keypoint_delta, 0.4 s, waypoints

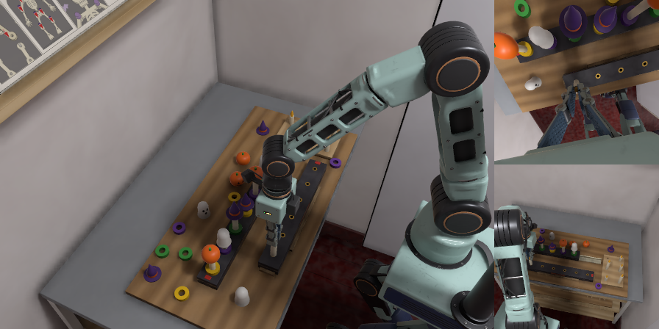R 53 910 607, 0 100 0, 43 0 90, 9. Base. Camera 1035, -1 73 68, 100 1 0

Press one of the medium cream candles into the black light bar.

R500513499503501510496500495 B499500500
